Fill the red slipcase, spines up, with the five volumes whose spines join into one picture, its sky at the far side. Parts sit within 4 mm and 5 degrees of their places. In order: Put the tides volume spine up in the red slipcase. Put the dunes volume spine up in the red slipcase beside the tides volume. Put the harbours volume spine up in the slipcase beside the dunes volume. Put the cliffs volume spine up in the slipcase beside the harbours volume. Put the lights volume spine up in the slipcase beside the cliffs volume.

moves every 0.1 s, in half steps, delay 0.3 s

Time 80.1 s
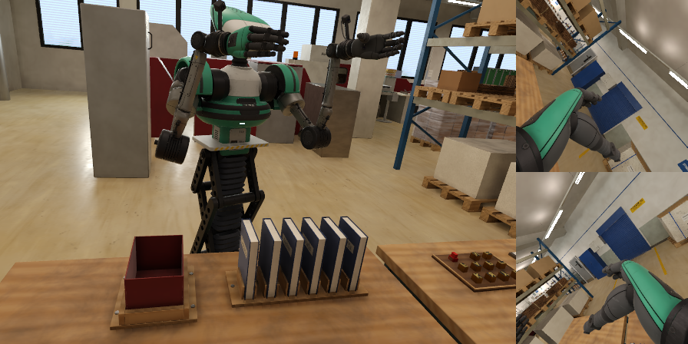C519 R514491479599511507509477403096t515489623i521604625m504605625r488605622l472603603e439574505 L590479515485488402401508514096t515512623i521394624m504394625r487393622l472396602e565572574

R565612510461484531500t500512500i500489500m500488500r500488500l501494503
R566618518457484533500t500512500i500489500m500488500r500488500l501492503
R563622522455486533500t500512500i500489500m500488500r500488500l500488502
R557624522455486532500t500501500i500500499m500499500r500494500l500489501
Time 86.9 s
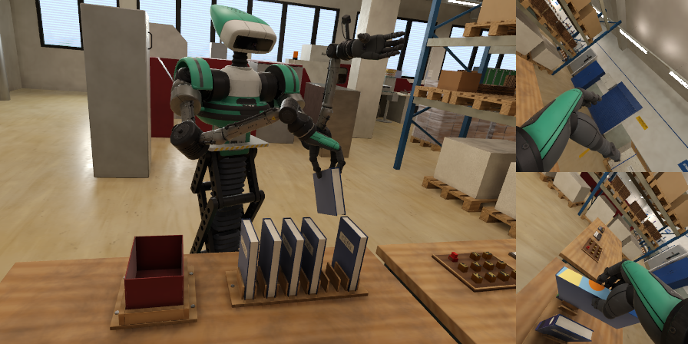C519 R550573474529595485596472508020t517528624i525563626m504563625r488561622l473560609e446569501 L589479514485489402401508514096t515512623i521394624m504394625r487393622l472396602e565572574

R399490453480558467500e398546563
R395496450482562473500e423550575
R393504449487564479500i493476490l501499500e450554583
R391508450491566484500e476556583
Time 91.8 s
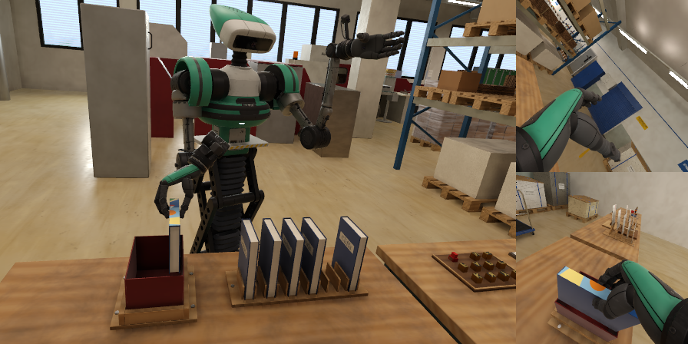C519 R454603447503592460405490470020t515528624i522564626m504563625r488561622l473560609e446601544 L589479514485489402401508514096t515512623i521394624m504394625r487393622l472396602e565572574

R503566490510500494500e456498483
R501566491508498493500e453496485
R498562494e455498490
R498554501e461498494
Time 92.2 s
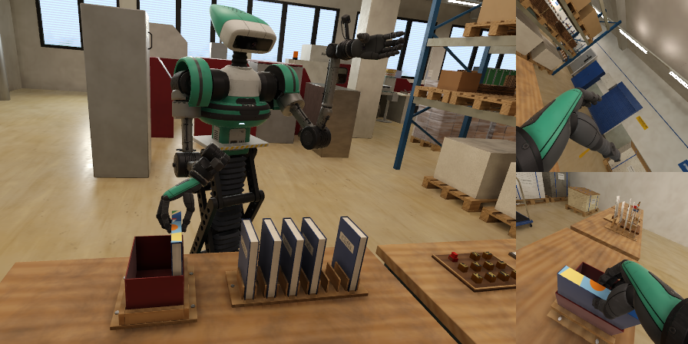C519 R455617445506594467405496469020t515528624i522564626m504563625r488561622l473560609e442601542 L589479514485489402401508514096t515512623i521394624m504394625r487393622l472396602e565572574

R501532502e477500496
hold
R501498502502500499500
hold
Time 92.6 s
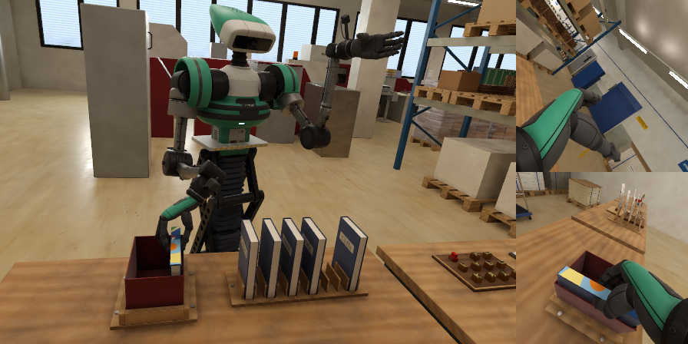C519 R455627444508594468405497469020t515528624i522564626m504563625r488561622l473560609e434600541 L589479514485489402401508514096t515512623i521394624m504394625r487393622l472396602e565572574

hold
R500496500t501530489i498480493m501494498r500496498l499499500
Rt500511497i499493498m500498499r500498500l500499500
Rt500499500i500501500m500501500r500501500l500501500
Rr500502500l500502500
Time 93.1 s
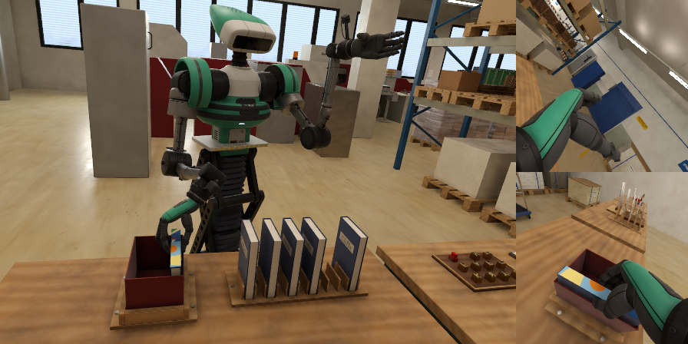C519 R455627444508595468405498469020t515528624i522564626m504563625r488561622l473560609e434600541 L589479514485489402401508514096t515512623i521394624m504394625r487393622l472396602e565572574

Rt500499500i501502500m500502500r500502500l500503500
Rt500499500i500503500m500502500r500503500l500503500
Rt500495500i500506500m500506500r500507500l500507500
Rt500496499i500504499m500505500l500508500
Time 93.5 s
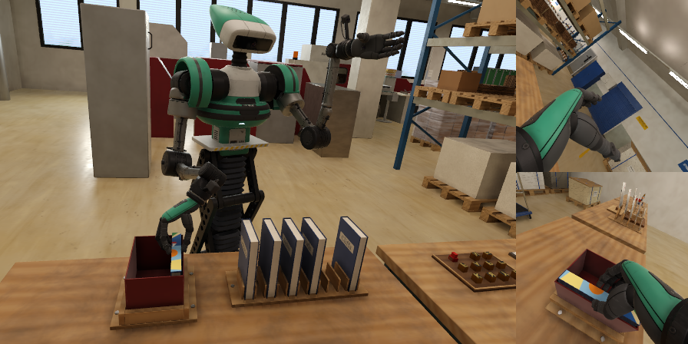C519 R455627444508594468405498469024t515526625i522565626m504564625r488563622l472562609e434600541 L589479514485489402401508514096t515512623i521394624m504394625r487393622l472396602e565572574

Rt500492499i500507499m500509500r500509500l500512500
Rt500496500i499505500m500506500r500507500
Rm500503500
Rt500501500l500502500
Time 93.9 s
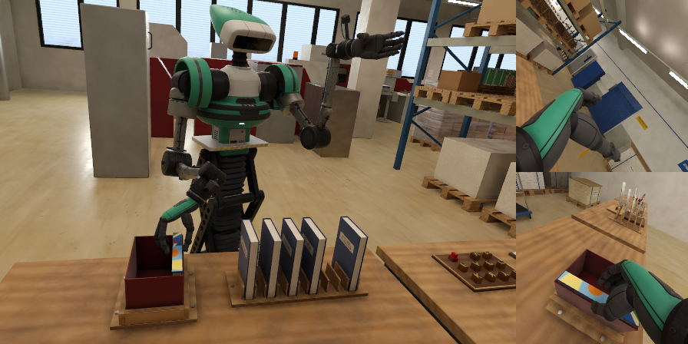C519 R455627444508595468405498469039t515519624i522573625m504573625r488572622l472574609e434600541 L589479514485489402401508514096t515512623i521394624m504394625r487393622l472396602e565572574

Rt500501500
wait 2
R500480500
R501458502498498501500
R507440506492486506500
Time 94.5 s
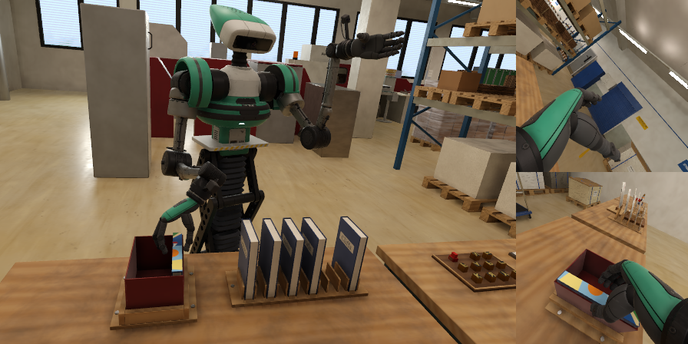C519 R455627444508595469405498469041t515519624i521575626m504574625r488575622l473577609e434600541 L589479514485489402401508514096t515512623i521394624m504394625r487393622l472396602e565572574

R512436514486472512500
R521456526481458523500
R530482535479448532500e426496535
R537504543481444538500e419490535
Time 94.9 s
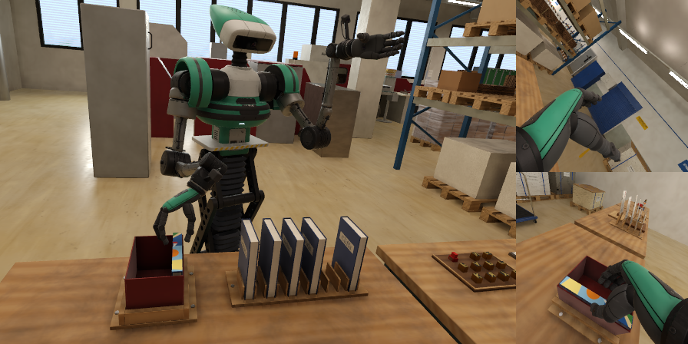C519 R457614446507593463410489457041t515519624i521575626m504574625r488575622l473577609e431600541 L589479514485489402401508514096t515512623i521394624m504394625r487393622l472396602e565572574

R540512544484444541500e424486527
R542518545487446542500e432482519
R542520545485446543500e437478511
R543522547486448545500e441476505
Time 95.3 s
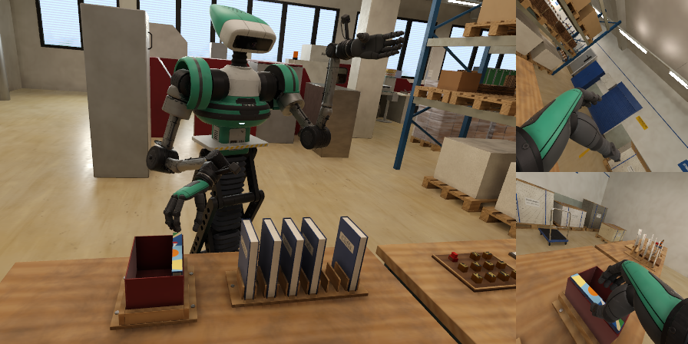C519 R464615454498588452440460430041t515519624i521575626m504574625r488575622l473577609e416599548 L589479514485489402401508514096t515512623i521394624m504394625r487393622l472396602e565572574

R541526548488448544500e449474497
R541526548488450544500e456474492
R540526546487450547500
R540528546485450547500
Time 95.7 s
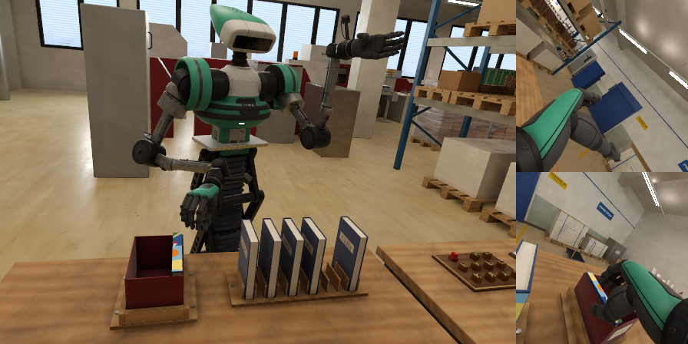C519 R472619462491582443480442421041t515519624i521575626m504574625r488575622l473577609e405594549 L589479514485489402401508514096t515512623i521394624m504394625r487393622l472396602e565572574

R542530544485450547500
R541530542484450545500
R539528538484450545500
R539528536482452546500
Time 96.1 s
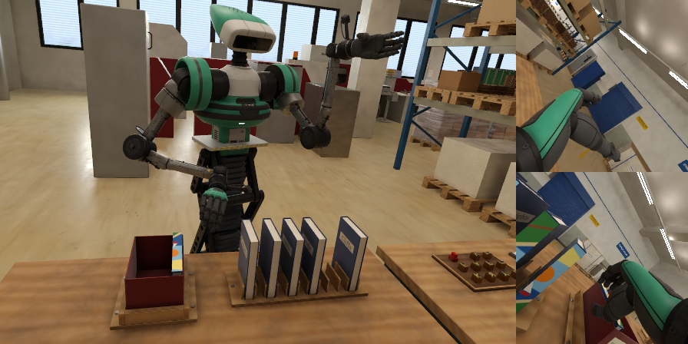C519 R480624471487571431529436429041t515519624i521575626m504574625r488575622l473577609e398590546 L589479514485489402401508514096t515512623i521394624m504394625r487393622l472396602e565572574

R537528532480452547500
R533528528478454548500
R532526521477454548500
R530526516476454547500
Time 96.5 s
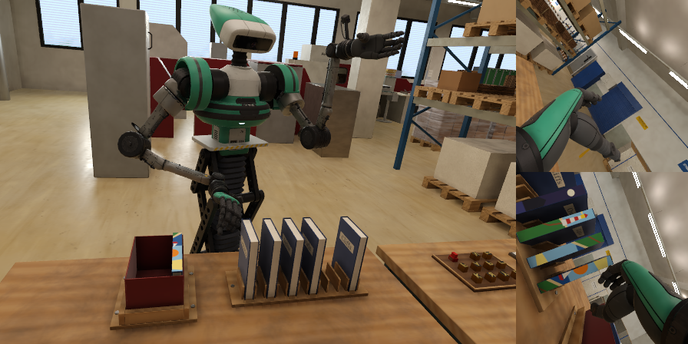C519 R488630478491557418570446454041t515519624i521575626m504574625r488575622l473577609e396586542 L589479514485489402401508514096t515512623i521394624m504394625r487393622l472396602e565572574

R526524511476454547500
R521522504473456546500
R516518498471456546500e497476460
R511514491472458544500
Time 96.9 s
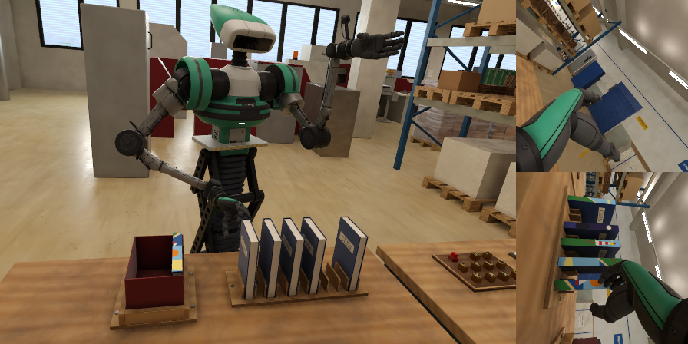C519 R496635482504538408596474494041t515519624i521575626m504574625r488575622l473577609e395583537 L589479514485489402401508514096t515512623i521394624m504394625r487393622l472396602e565572574

R507512486477464538500
R504508483484476524500
R503504481490486513500
R501502487
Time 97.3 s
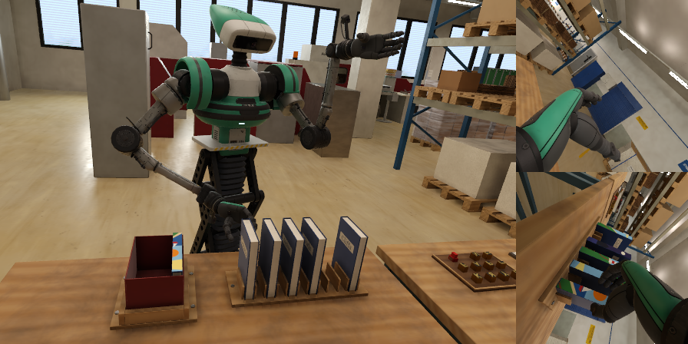C519 R498637480519525405598502520041t515519624i521575626m504574625r488575622l473577609e394579530 L589479514485489402401508514096t515512623i521394624m504394625r487393622l472396602e565572574

hold
hold
hold
R504498488500502500500
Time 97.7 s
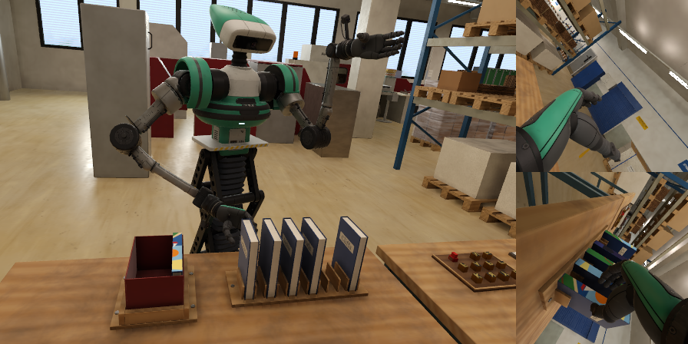C519 R499638478524522405596509526041t515519624i521575626m504574625r488575622l473577609e394578528 L589479514485489402401508514096t515512623i521394624m504394625r487393622l472396602e565572574

R509498475501502502500
R513500462
R511500459
R509500464
R505500474t500503500i500496499m500498500r500496500l500497500
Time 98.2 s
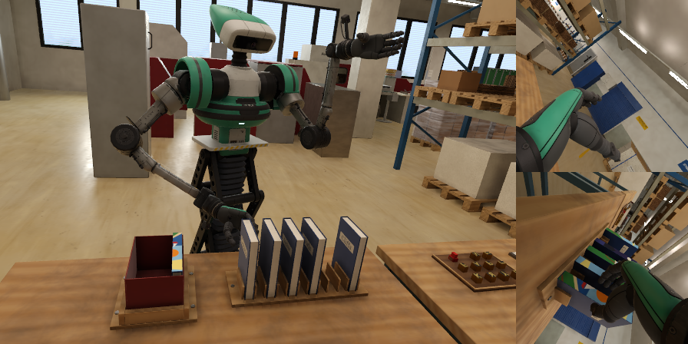C519 R500638473523522405596509525041t515519624i521575626m504574625r488575622l473577609e396578527 L589479514485489402401508514096t515512623i521394624m504394625r487393622l472396602e565572574

R503500486t500508500i500490499m500492500r500491500l500491500
Rt500512500i500488500m500489500r500487500l500488500
R502498499t500511500i500489500m500488500r500487499l500488500
Rt500510500i500497500m500490500r500494499l500495500
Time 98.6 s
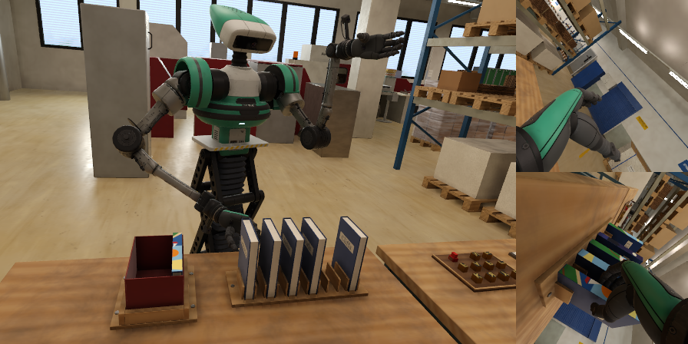C519 R502638467523523405596509525030t515524624i521568625m504569625r488569622l472571609e398579525 L589479514485489402401508514096t515512623i521394624m504394625r487393622l472396602e565572574

Rt501513496i500493498m500499499l500498500
Rt503529489i499486495m500497497r500497499
R499500498t504539481i499479492m500492495r501495498
Rt504537482i499479491
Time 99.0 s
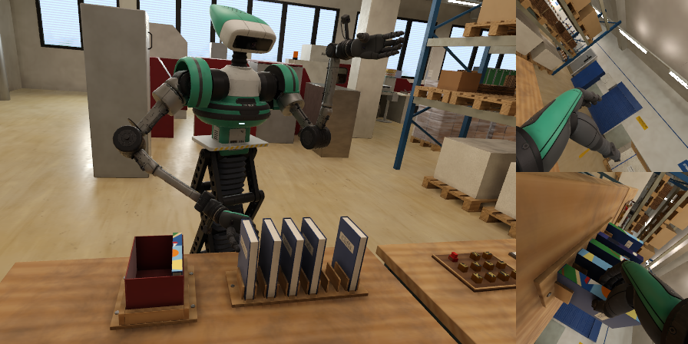C519 R502638467523523405596509525022t515527625i521565626m504563626r487562622l472563609e398579525 L589479514485489402401508514096t515512623i521394624m504394625r487393622l472396602e565572574

Rt504538481i499475490m500487495r501494498l500496500
Rt504538482
hold
hold
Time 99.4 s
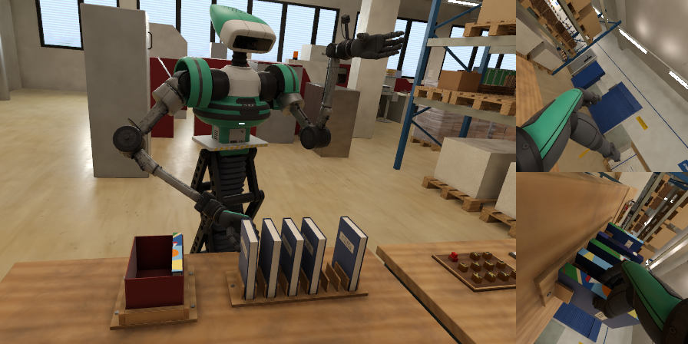C519 R502638467523523405596509525020t516530624i521565626m504564625r488562622l472562609e398579525 L589479514485489402401508514096t515512623i521394624m504394625r487393622l472396602e565572574

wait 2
R500498500503500501500
R499494503507500501500
R499484503512500502500t503539481m501489495l501498499
R500476504519500503500
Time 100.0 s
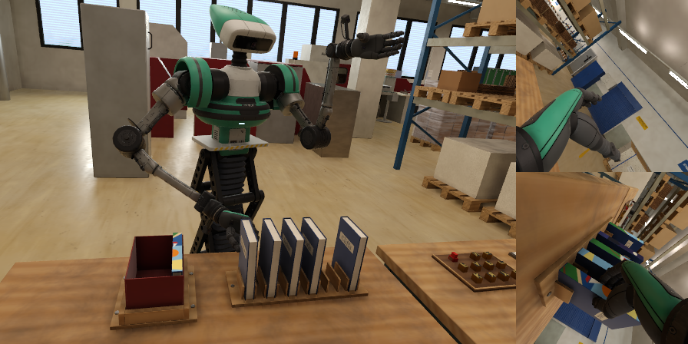C519 R502638467523523405596510525020t516529624i521565626m503563625r488562622l472560609e398579525 L589479514485489402401508514096t515512623i521394624m504394625r487393622l472396602e565572574

R499468509526500505500
R499466513528500506500
R498466516531500507500
R498468516533500508500
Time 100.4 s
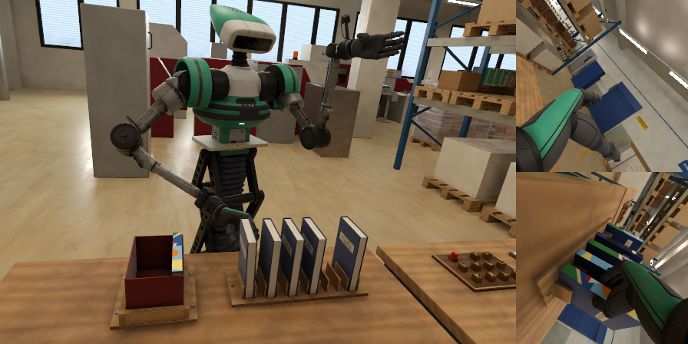C519 R501635468522536409596509526020t517529624i521565626m504563625r488561621l473559609e396574522 L589479514485489402401508514096t515512623i521394624m504394625r487393622l472396602e565572574

R497470514533500508500
R496474510533500506500
R497478508533500506500t501539481r500496499l501500500
R498480505533500506500
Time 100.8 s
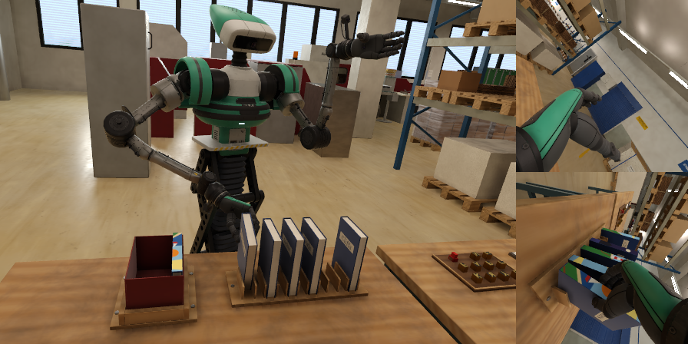C519 R501629471519556419596508528020t517529624i521565626m504563625r488561621l473559609e394562514 L589479514485489402401508514096t515512623i521394624m504394625r487393622l472396602e565572574

R501482502533500506500
R499486498531500507500
R500488496529500508500l499500500
R501490493529500508500
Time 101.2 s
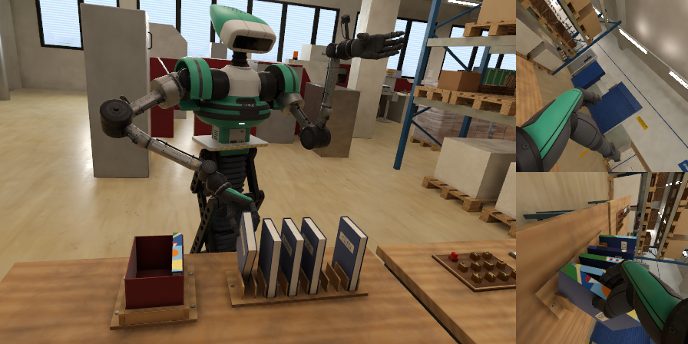C519 R500626473516573434595506530020t516529624i521565626m504563625r487561622l473560609e394554509 L589479514485489402401508514096t515512623i521394624m504394625r487393622l472396602e565572574

R501494491531502507500
R503494490533502506500
R503492490535500507500
R502482488538500508500
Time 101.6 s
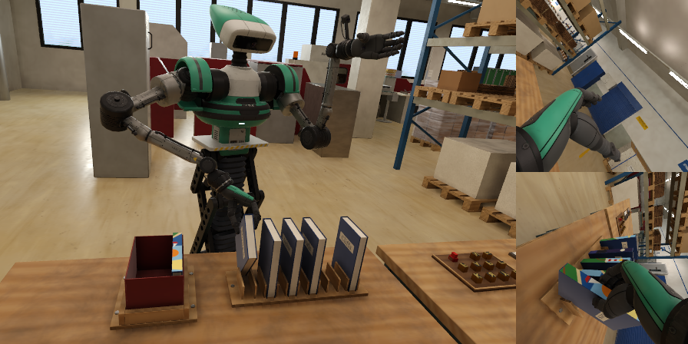C519 R501624471513586450595504531020t516529624i521565626m504563625r487561622l472560609e397549505 L589479514485489402401508514096t515512623i521394624m504394625r487393622l472396602e565572574

R502450488542500509500e523484482
R503412486545500510500t501539482l501498500e524474479
R488382477537500511500
R468378470529498512500
